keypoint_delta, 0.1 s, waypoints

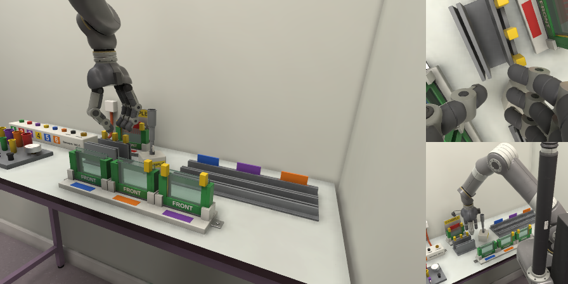R -276 186 723, 9 99 8, 70 -12 70, 23, tips 0 -24 176, 30 21 178, 0 22 178, -30 22 178. Camera 328, 2 30 95, 100 -7 0

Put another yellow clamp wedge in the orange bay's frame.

R512517542502500494478499520t500500500i500500500m500499500r500499500
